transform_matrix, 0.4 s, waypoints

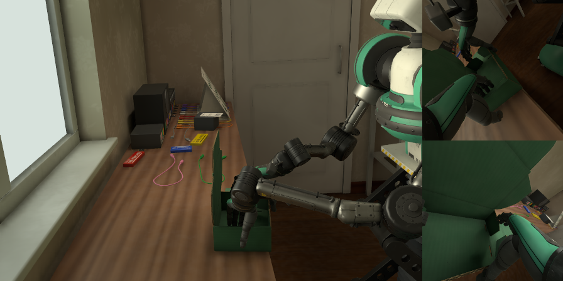R 470 -75 816, 15 -9 -98, 78 -61 17, 96, tips 14 -25 116, 21 119 116, 4 119 118, -12 120 114, -28 116 94. L 512 117 808, 17 -3 -99, 13 99 -1, 60, tips 15 -16 125, 21 -93 126, 4 -88 125, -13 -81 122, -28 -80 110. Base. Camera 571 1082 1371, 1 -96 -30, -100 0 -5
right matrix: 0.614 0.775 0.147 0.470 0.789 -0.608 -0.091 -0.075 0.019 0.172 -0.985 0.816; gripper: 0.096; thumb: 0.014 -0.025 0.116; index: 0.021 0.119 0.116; middle: 0.004 0.119 0.118; ring: -0.012 0.120 0.114; little: -0.028 0.116 0.094
left matrix: -0.978 0.130 0.166 0.512 0.127 0.991 -0.031 0.117 -0.168 -0.009 -0.986 0.808; gripper: 0.060; thumb: 0.015 -0.016 0.125; index: 0.021 -0.093 0.126; middle: 0.004 -0.088 0.125; ring: -0.013 -0.081 0.122; little: -0.028 -0.080 0.110
base: 0.000 0.000 0.000

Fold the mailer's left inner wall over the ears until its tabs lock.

right matrix: 0.618 0.779 0.106 0.468 0.786 -0.613 -0.076 -0.076 0.006 0.130 -0.991 0.806; thumb: 0.015 -0.023 0.116; index: 0.019 0.099 0.123; middle: 0.005 0.119 0.117
left matrix: -0.977 0.151 0.150 0.513 0.125 0.977 -0.170 0.120 -0.172 -0.148 -0.974 0.805; gripper: 0.055; thumb: 0.015 -0.021 0.125; index: 0.021 -0.095 0.126; ring: -0.012 -0.080 0.122; little: -0.028 -0.075 0.110
